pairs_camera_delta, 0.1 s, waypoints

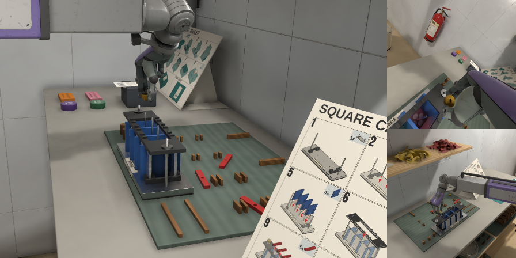R -116 -86 1060, -4 95 31, -51 -29 81, 19, tips 15 28 122, 24 62 123, 6 63 123, -8 29 64, -17 31 56. Base. Camera 1229, 4 -95 -32

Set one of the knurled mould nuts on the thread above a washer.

position x=-13 y=-2 z=+19 rotation rx=+0.5 ry=-1.6 rz=-0.4 grip=-14 thumb thumb_x=+1 thumb_y=+16 thumb_z=-5 index index_x=-1 index_y=-8 index_z=-2 middle middle_x=+0 middle_y=-7 middle_z=-3 ring ring_x=+0 ring_y=+0 ring_z=-2 little little_x=+1 little_y=-1 little_z=+2 | base forward=+0 left=+0 turn_left=+0.0
